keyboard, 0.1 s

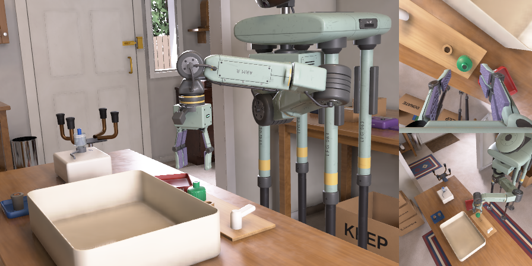R -28 316 1153, -1 100 0, -90 -1 44, 61. Base. Camera 426, -1 20 98, 100 5 0

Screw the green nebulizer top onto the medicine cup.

> f1
